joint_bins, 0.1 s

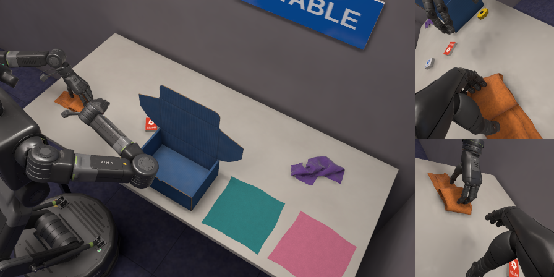R joints 68 38 -78 134 41 -68 48, 356 -4 923, 9 10 -99, 67 73 14, 96, tips 15 -12 123, 21 106 124, 4 107 125, -13 107 122, -28 104 102. L joints 44 58 -52 112 86 -67 -38, 385 202 841, -1 7 -100, -18 98 7, 74, tips 15 -2 125, 21 -91 125, 4 -91 125, -13 -91 122, -27 -90 109. Torso joints 283. Base. Camera -155 -1068 2297, 45 39 -81, 69 -72 4

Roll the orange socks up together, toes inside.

128 128 128 128 128 128 128 255 128 128 128 128 128 128 128 128 128 128 128 128 128 128 128 127 128 128 127 127 129 127 197 128 128 128 128 128 128 128 128 128 128 128 128 128 128 128 128 128 128 128
